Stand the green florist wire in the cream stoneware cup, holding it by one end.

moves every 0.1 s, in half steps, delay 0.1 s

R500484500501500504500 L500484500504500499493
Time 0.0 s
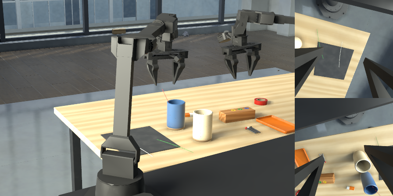C518 R583611666502600500415502448066 L517611641499600498414498448066

L509494509506498499500
L524512523508494499493
L545538540510490498500
R498484500499500506500 L561564553510490500493
L570582558510488500500
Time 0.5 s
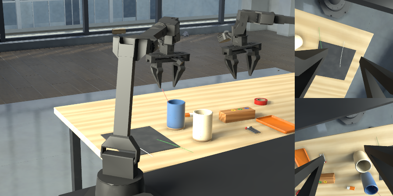C518 R584611666502600500415502448066 L519616644499600499417499445046

L570592560512488500493
L566596559512488500500
L562600557512488500493
L554606550512488500500
L550608547512488500493
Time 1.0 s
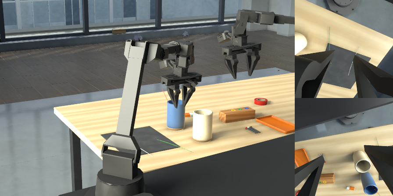C518 R583611666502600500415501447066 L531637655497600503422500437032

L543612540512488500500
L535620533510488500500
L526618524508490501500
L521608517509490503500
L514586512
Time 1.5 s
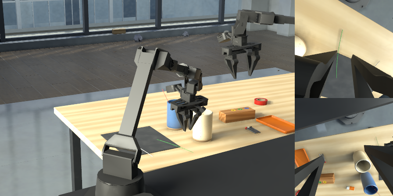C518 R583611666502600500415501447066 L537662662496600508428503430025

L511562506506494501500
L509536505
hold
hold
L506494501
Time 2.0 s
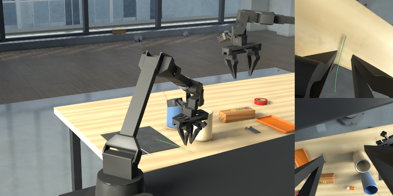C518 R583611666502600500415501447066 L538674663494599510431503428025

hold
L510500500
L514514500502500498500
L518526499501500496500
L518530499
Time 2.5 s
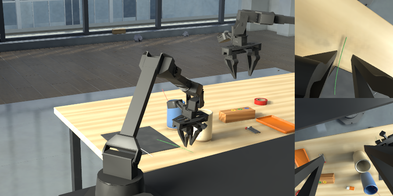C518 R583611666502600500415501448066 L538676663494599510431503428025

L516528500
L512522498
L510512498502498498500
hold
L510506498
L510506498502500498500
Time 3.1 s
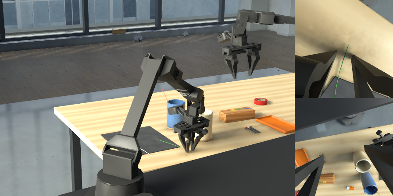C518 R583611666502600500415501448066 L540680663495599510432504427025

hold
hold
L510504498
L510502498502500498475
hold
R500484500 L512500500
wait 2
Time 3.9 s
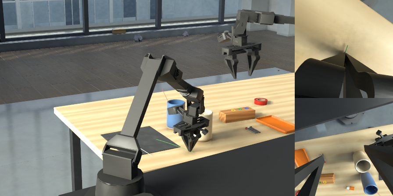C518 R583611666502600500415501448066 L540680663496599510432505427000

L510488496
L510466496
L510432496
L510394498
L513378508
L517392516
hold
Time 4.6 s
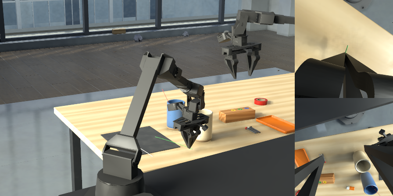C518 R583611666502600500415501448066 L539674660494600506432500426000

L514446514
hold
L517444516511500490500
L517430520511494482500
L518408524512488470500
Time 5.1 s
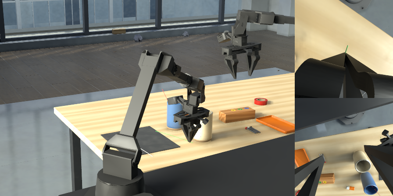C518 R583611666502600500415501448066 L539670660495600506433501426000

L515390530512480460500
L509380535511474454500
L506376536510470450500
L508376535508470450500
L509374533510472450500
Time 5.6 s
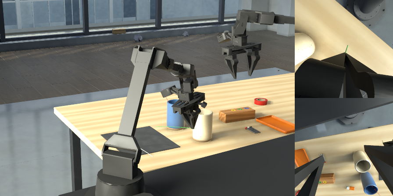C518 R583611666502600500415501448066 L542656664518598509446517417000

L511376533510472450500
L511372535510472450500
L509374535510470450500
L509374535510470450500
L508372537510468450500
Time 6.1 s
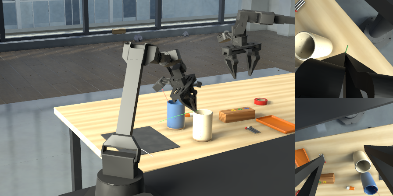C518 R583611666502600500415501448066 L544641668545588515470530409000

L508376537510470450500
L506380536510470450500
L506382536510468450500
L503386534508468450500
L503392532506468450500
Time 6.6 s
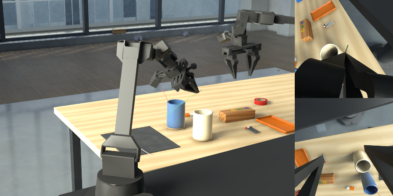C518 R583611666502600500415501448066 L546625675566570528500537407000

L503398530506470450500
L501400530508468450500
L499404531509468452500
L499406531509468452500
L497412531509468452500
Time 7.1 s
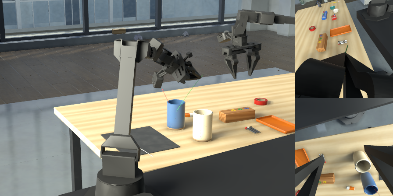C518 R583611666502600500415501448066 L548613681577548542529532410000

L496418529509468452500
L494424527508468450500
L496428525506468450500
L497434523506468450500
L501440520506470450500
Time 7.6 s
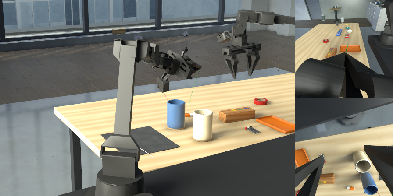C518 R583611666502600500415501448066 L547606688577524559556520420000

L507448517507472452500
L508458515505474457500
L506470511502478463500
L505482509501482469500
L503490506501488478500
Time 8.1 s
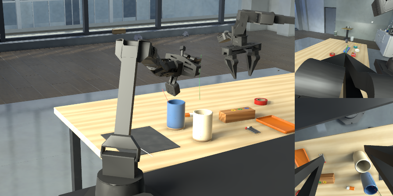C518 R583611666502600500415501448066 L548601692568502573573505432000

hold
hold
hold
L507488495
L511504492
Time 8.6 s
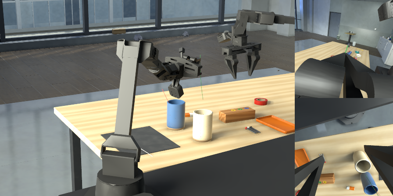C518 R583611666502600500415501448066 L547602693565498576576499435000

L515522490
L515550490
L513572490502502500500
L509588493502500500500
L507594495
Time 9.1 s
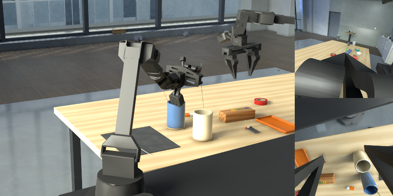C518 R583611666502600500415501448066 L548612692565499576576500435000

L507596495
L508592497504500497500
L506580497
L506564499
L506542499504500497500
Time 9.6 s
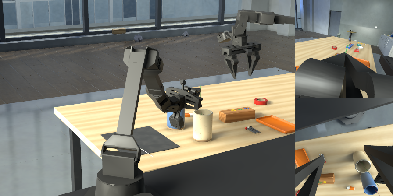C518 R583611666502600500415501448066 L548633692564499577577501436000

L506524499
L506506499
hold
hold
hold
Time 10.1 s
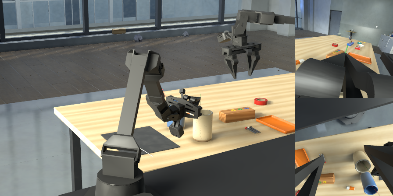C518 R583611666502600500415501448066 L548640692564499577577500436000

L508482499506502499516
hold
hold
hold
L506482497504500499516
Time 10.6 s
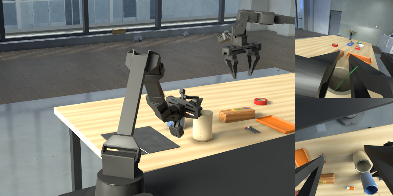C518 R583611666502600500415501448066 L548640692564499577577501436016

L498478488
L486472476504500499518
L471450458
L453414443508502497516
L435384433
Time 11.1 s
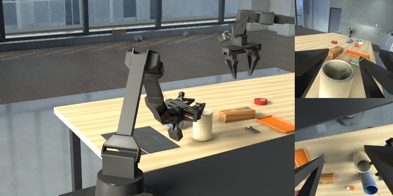C518 R583611666502600500415501448066 L546641687564502576576500436064

L424370429
L431368434510498496500
L447376444
L466406463
L482436478
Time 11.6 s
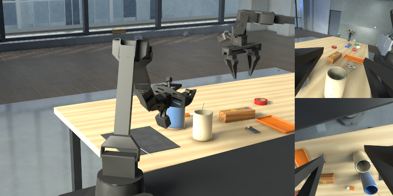C518 R583611666502600500415501448066 L535623675564499577577500436066

hold
hold
hold
L494468499
hold
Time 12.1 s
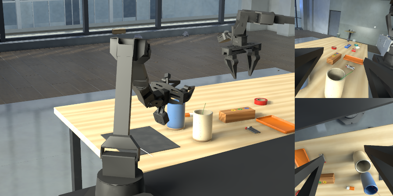C518 R583611666502600500415501448066 L534621673565500576576501435066

hold
hold
hold
hold
hold
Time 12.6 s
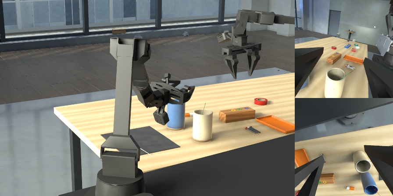C518 R583611666502600500415501448066 L534621673565500576576501435066

done
